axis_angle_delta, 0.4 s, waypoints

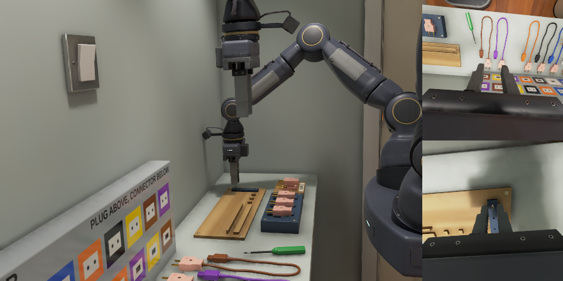R 547 -257 44, 0 0 -100, 1 -100 0, 15. L 413 269 327, -1 0 -100, 0 100 0, 30. Base. Camera 269 1054 417, 25 -95 -18, -97 -25 -5

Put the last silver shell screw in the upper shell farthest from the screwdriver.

right position: -0.1 0.0 -1.0
left position: 0.0 0.0 0.0
base: 0.0 0.0 0.0
